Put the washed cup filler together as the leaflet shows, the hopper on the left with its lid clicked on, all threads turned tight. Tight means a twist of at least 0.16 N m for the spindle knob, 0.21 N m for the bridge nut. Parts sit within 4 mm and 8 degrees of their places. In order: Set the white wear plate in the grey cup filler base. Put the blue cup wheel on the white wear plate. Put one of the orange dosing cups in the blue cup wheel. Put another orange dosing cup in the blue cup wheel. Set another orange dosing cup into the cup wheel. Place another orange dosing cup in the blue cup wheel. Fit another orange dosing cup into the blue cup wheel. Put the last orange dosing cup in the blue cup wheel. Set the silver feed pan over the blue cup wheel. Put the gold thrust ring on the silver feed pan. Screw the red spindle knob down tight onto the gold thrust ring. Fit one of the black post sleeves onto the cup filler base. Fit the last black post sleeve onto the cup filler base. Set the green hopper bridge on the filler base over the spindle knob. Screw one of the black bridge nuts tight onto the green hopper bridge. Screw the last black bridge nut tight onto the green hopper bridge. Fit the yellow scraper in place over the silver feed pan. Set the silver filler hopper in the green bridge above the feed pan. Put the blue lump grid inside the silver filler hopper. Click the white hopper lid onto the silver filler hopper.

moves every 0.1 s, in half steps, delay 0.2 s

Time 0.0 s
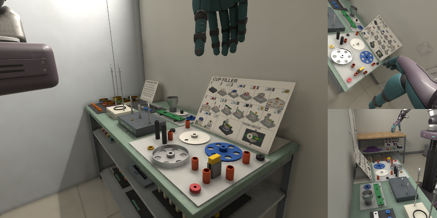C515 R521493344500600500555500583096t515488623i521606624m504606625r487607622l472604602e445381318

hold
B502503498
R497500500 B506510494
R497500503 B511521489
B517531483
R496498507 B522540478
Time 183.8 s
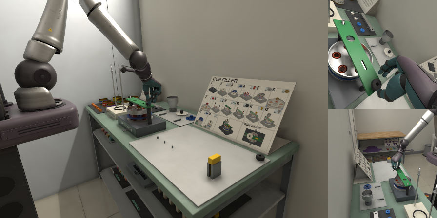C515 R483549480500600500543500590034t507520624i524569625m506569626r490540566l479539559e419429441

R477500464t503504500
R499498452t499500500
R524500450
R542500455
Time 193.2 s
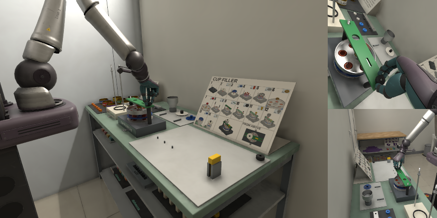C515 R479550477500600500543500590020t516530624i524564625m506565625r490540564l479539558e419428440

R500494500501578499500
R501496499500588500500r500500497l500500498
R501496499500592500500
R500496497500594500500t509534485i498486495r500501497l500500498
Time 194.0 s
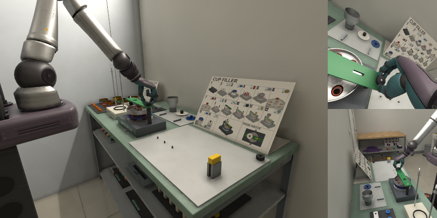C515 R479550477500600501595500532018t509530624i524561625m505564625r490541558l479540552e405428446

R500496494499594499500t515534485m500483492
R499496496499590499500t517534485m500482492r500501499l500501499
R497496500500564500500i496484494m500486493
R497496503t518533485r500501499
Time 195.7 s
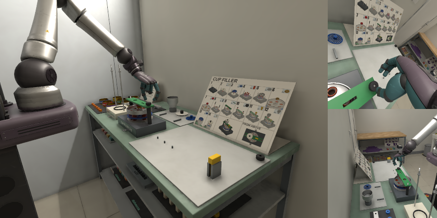C515 R484543474500600500592500462042t511519624i524576626m506575625r490540558l478540553e398431455

R610522413500488500500r500500502l500500502
R610528410500488500500r500500502
R610530410501488499500r500500502
R610532410501488499500r500500502l500500502
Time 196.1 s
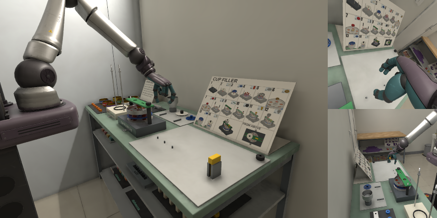C515 R499545463500600500594500467049t514515624i524579626m506578625r490540562l478539556e410432453

R612532411501488499500r500500502
R612534411501488499500r500500502
R612536411501488499500l501500501
R609538411501488499500
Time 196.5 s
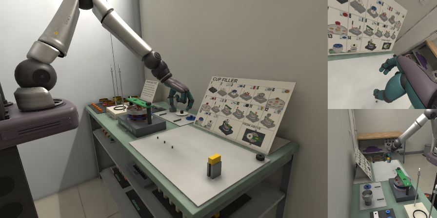C515 R520551447500600500597500474049t514515624i524579626m506578625r490540565l478539559e428436448

R609538411500490500500
R607538413501490499500
R607540413501490499500e594556390
R607542413500488497500e588566384
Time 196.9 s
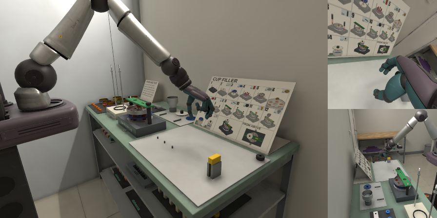C515 R535557435499600500598501480049t514515624i524579626m506578625r490540566l479539559e446442436

R607542413500488497500
R609544414501488499500
R607544415501490499500
R607546415501490499500
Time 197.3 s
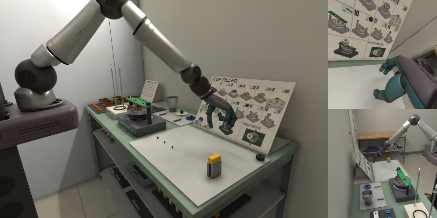C515 R555564420500600500599500487049t514515624i524579626m506578625r490540566l479539559e461452418

R603548417500490497500
R596550421500490497500
R584550429500490497500
R562548447
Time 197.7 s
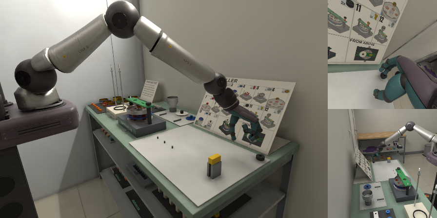C515 R573572407500600500600500493049t514515624i524579626m506578625r490540566l479539559e471469399

R538542464500496500500
R517528484
R506514495
hold
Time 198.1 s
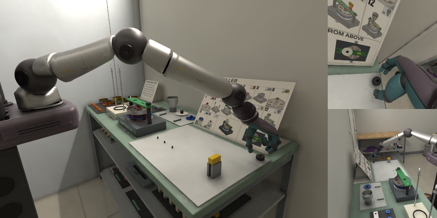C515 R583580398499600500600501497049t514515624i524579626m506578625r490540566l479539559e476487391

hold
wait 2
R497498500
hold
R496498501
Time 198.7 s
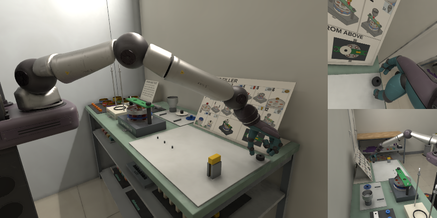C515 R584581398500600500600500497049t514515624i524579626m506578625r490540566l479539559e477490391

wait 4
R499510501t501505500i500494500m500495500
R497524503499500499500
R497528503t500505500i500494500m500495500
R497522503t500504500i500494500m500495500
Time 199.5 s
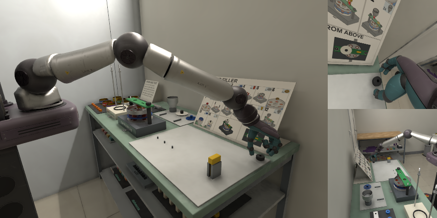C515 R584582398500600500600500497048t514515624i524578626m506578625r490540566l479539559e477490391

R499510501t500504500i500494500m500495500
Rt500504500i500494500m500495500
Rt500504500i500494500m500495500
Rt500504500i500494500m500495500
